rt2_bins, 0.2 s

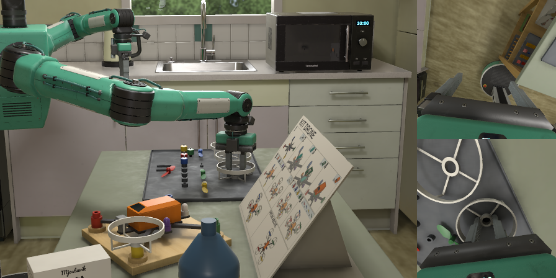R 660 -365 808, 0 -1 -100, 83 -55 0, 28. L 417 277 1023, 0 0 -100, 0 -100 0, 110. Base. Camera 158 -2013 1341, 24 94 -24, 97 -25 -1

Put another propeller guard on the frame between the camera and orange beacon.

0 128 128 142 128 128 128 214 128 128 128 128 128 128 0 128 128 128
